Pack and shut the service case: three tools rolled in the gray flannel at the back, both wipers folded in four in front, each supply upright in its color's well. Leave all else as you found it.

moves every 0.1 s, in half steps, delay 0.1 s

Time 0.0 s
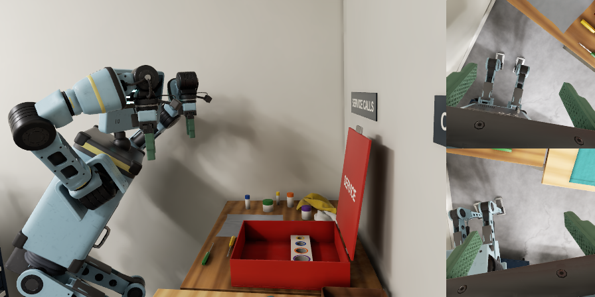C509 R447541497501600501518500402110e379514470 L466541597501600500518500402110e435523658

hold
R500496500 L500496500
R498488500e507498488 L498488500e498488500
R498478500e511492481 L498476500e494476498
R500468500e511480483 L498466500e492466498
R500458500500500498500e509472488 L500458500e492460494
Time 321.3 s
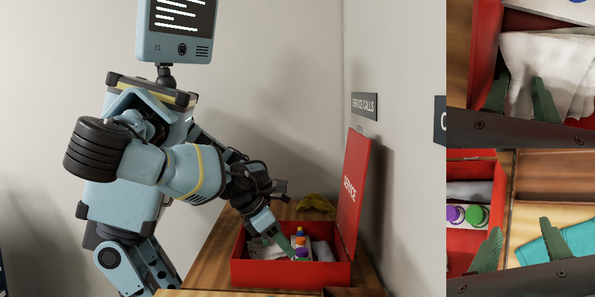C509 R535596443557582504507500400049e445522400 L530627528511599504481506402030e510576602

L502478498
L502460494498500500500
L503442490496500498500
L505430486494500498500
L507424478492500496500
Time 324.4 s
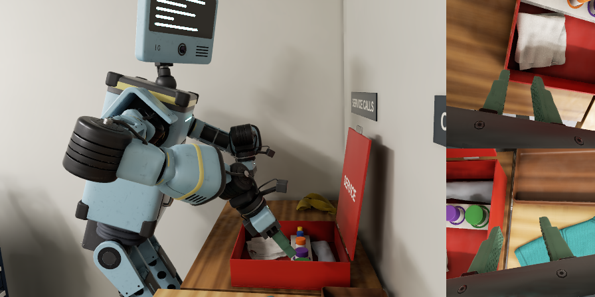C509 R535596443557582504507500400049e445522400 L521590535512599489481491402030e519563614

hold
hold
L514502509500500498500e507486512
L529502520502500496500e517466527
L552504537506500494500e524446543
L571506550509500490500e517450551
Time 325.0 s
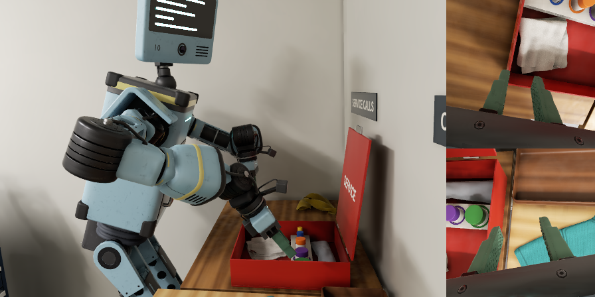C509 R534596443557582504507500400049e445522400 L524591537513599490481493402030e520560616

L583508559509498488500e505466550
L585508561509500488497e499478546
L589508561511500491500e498480542
L589510561511500491500e498482538
L589510561509498488500e496484536
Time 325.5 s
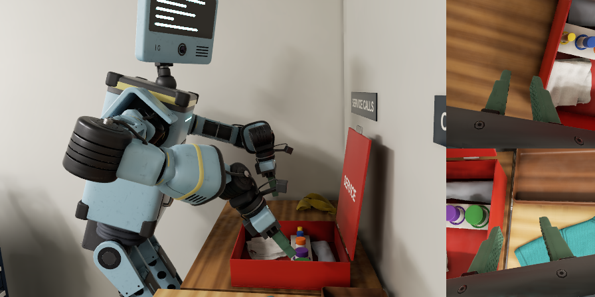C509 R534596443557582504507500400049e445522400 L545593552522598498481503402027e522551629

L585516561507498488500e494490532
L583520559507500488500e492492530
L583526559505500488500e492498528
L581532559503500488500e491502526
L581534559501500490500
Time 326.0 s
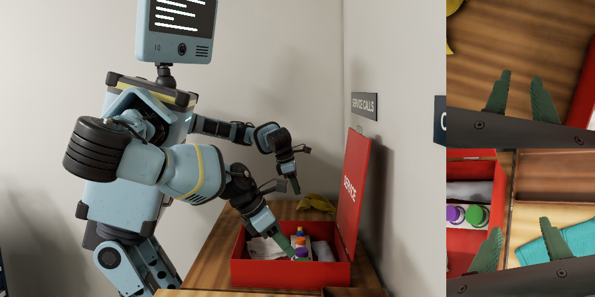C509 R534596443557582504507500400049e445522400 L568597568532595505482511402027e520548637

L581534559501500490500
L577536556503500490500
L575534554503500490500
L571532550501500490500
L554524537500500492500
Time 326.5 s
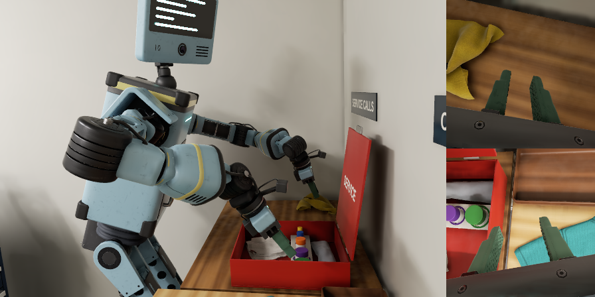C509 R535596443557582504507500400049e445522400 L590607584540591506484514402027e519550640

L533514524
L516506509500500498500
hold
hold
hold
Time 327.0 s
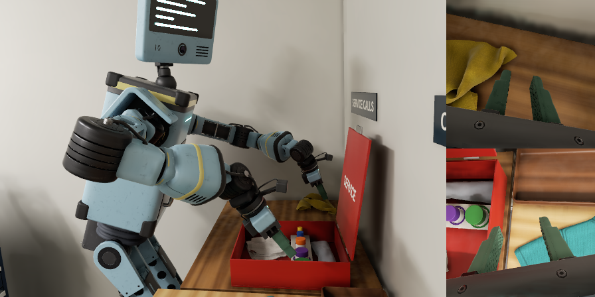C509 R535596443557582504507500400049e445522400 L598610590543590507484515402027e518551639

L506508502498498502500
L512520507496496504500
L521536511492494506500e505506482
L531546516487490509500
L537550518485488511500
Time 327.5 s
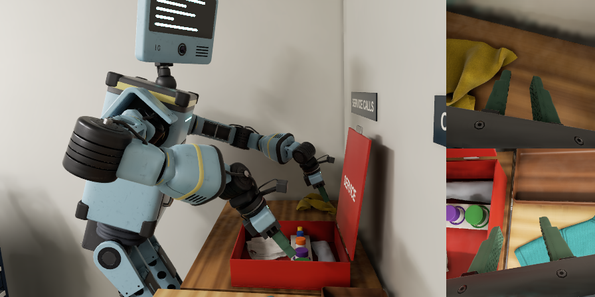C509 R534596443557582504507500400049e445522400 L601614592541591505486511402027e519552637

L533552516487490511500
L525538511490492507500
L518524507494494504500
L508512506
hold
